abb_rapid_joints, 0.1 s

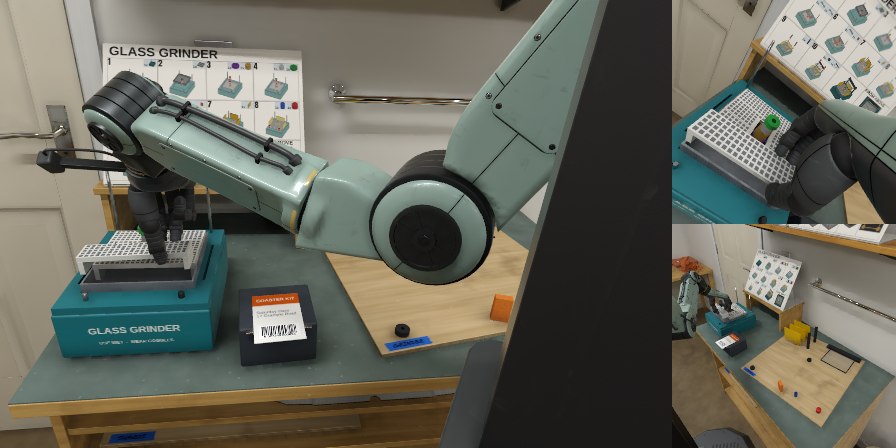R joints -95 22 82 -32 -85 57, 129 612 170, 1 -1 -100, 83 56 1, 35, tips 20 30 149, 30 84 150, 8 83 150, -13 52 67. Torso joints 797. Base. Camera -291 122 509, 81 38 -44, 44 -90 5
MoveAbsJ [-94.7,22.3,82.3,-32.2,-85.2,57.3], vmax, fine, tool0;
g_MoveTo 34.7;
Set_thumb [19.9,29.8,148.7];
Set_index [30.3,83.8,149.6];
Set_middle [8.2,83.5,149.7];
Set_ring [-13.5,51.6,67.5];
Set_torso [797.2];
Set_base [0.0,0.0,0.0];

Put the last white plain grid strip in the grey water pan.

MoveAbsJ [-94.6,21.8,80.4,-32.1,-82.7,58.9], vmax, fine, tool0;
g_MoveTo 19.8;
Set_thumb [20.9,47.3,144.6];
Set_index [29.7,76.0,147.8];
Set_middle [7.6,74.0,146.8];
Set_ring [-13.4,50.8,68.0];
